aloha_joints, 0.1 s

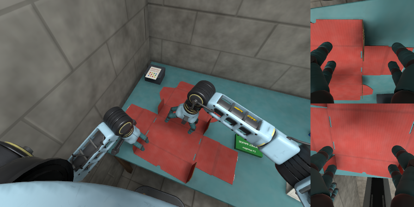R joints 54 20 -70 95 -121 88 -15, 437 7 966, 3 17 -98, -13 -98 -17, 95, tips 19 -55 131, 19 56 132, -19 56 132, -19 -56 132. L joints -16 19 -17 136 11 -105 -74, 317 183 928, 15 -3 -99, 19 98 0, 96, tips 19 56 132, 19 -56 132, -19 -56 132, -19 56 132. Torso joints 821. Base. Head 17 54. Camera 123 23 1512, 56 18 -81, 30 -95 0
[-0.288, 0.339, -0.296, 2.373, 0.198, -1.826, -1.292, 0.86, 0.019, 0.056, 0.132, 0.019, -0.056, 0.132, -0.019, -0.056, 0.132, -0.019, 0.056, 0.132, 0.936, 0.342, -1.229, 1.662, -2.118, 1.533, -0.262, 0.85, 0.019, -0.055, 0.131, 0.019, 0.056, 0.132, -0.019, 0.056, 0.132, -0.019, -0.056, 0.132, 0.821, 0.000, 0.000, 0.000, 0.304, 0.936]

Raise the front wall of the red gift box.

[-0.290, 0.339, -0.292, 2.373, 0.199, -1.826, -1.291, 0.70, 0.019, 0.045, 0.131, 0.019, -0.047, 0.131, -0.019, -0.046, 0.131, -0.019, 0.047, 0.131, 0.900, 0.353, -1.217, 1.697, -2.184, 1.539, -0.027, 0.76, 0.019, -0.049, 0.132, 0.019, 0.045, 0.133, -0.019, 0.045, 0.133, -0.019, -0.045, 0.133, 0.821, 0.000, 0.000, 0.000, 0.304, 0.936]
